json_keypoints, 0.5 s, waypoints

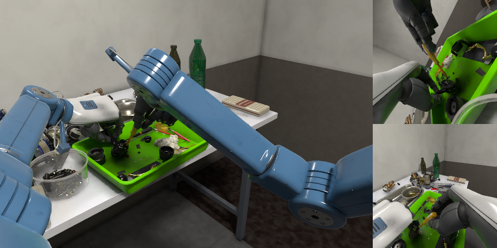R 831 -206 135, 54 13 -83, 24 -97 0, 0, tips 21 52 177, 33 80 178, 8 65 173, -14 61 80, -31 59 72. L 959 -167 51, 39 -38 -84, 19 93 -32, 0, tips 24 -53 176, 25 -80 177, 9 -64 89, -14 -61 79, -31 -59 73. Camera 205 203 492, 66 -61 -44, -68 -74 0
{"right": {"points": [766.3, -222.1, 234.8, 828.9, -196.5, 135.2, 833.8, -215.9, 135.3], "thumb": [20.8, 52.4, 176.5], "index": [32.9, 80.2, 178.2], "middle": [8.3, 64.8, 172.9], "ring": [-14.2, 60.8, 79.7], "little": [-31.1, 59.3, 72.3]}, "left": {"points": [911.7, -121.7, 151.9, 960.5, -157.6, 47.9, 956.6, -176.1, 54.4], "thumb": [24.0, -53.3, 176.2], "index": [25.0, -79.8, 177.3], "middle": [9.4, -64.5, 89.4], "ring": [-14.3, -60.8, 79.4], "little": [-31.2, -59.4, 72.6]}}

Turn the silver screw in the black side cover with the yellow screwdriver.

{"right": {"points": [770.2, -222.3, 226.9, 832.8, -196.1, 127.4, 837.7, -215.5, 127.5], "thumb": [26.1, 73.9, 169.4], "index": [29.1, 60.8, 169.9], "middle": [8.2, 63.5, 172.3], "ring": [-14.9, 60.4, 79.9], "little": [-30.5, 59.3, 72.3]}, "left": {"points": [911.2, -123.0, 146.0, 960.4, -158.0, 41.8, 956.7, -176.6, 48.3], "thumb": [28.2, -76.5, 168.0], "index": [27.7, -54.3, 166.4], "ring": [-14.8, -60.7, 79.2], "little": [-30.6, -59.3, 72.8]}}
